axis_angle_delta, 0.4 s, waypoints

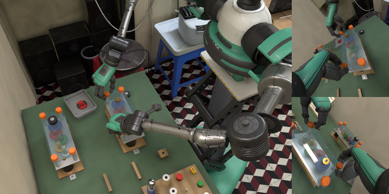R 490 -164 141, -1 0 -100, 91 41 -1, 27, tips 16 26 123, 23 70 126, 5 66 125, -10 43 56, -22 42 51. L 502 44 141, 2 0 -100, -32 95 -1, 11, tips 33 -36 122, 17 -70 127, 6 -54 122, -10 -43 56, -22 -42 51. Base. Camera 664 626 1085, -26 -58 -77, -91 41 0

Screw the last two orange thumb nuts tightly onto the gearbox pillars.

right position: -0.2 -0.2 0.1; rotation: 0.02 -0.04 1.00 13.0; gripper: 2.6; thumb: -0.1 0.3 0.1; index: 0.1 0.0 0.0; middle: 0.1 0.2 0.1; ring: 0.0 -0.2 1.1; little: 0.1 -0.3 0.9
left position: -1.2 -0.5 0.0; rotation: 0.02 0.66 -0.75 2.6; gripper: 0.0; thumb: -1.5 -1.0 -0.3; index: 0.6 1.7 -0.4; middle: 0.0 -0.1 0.1; ring: 0.0 0.0 0.0; little: 0.0 0.0 0.0
base: 0.0 0.0 0.0
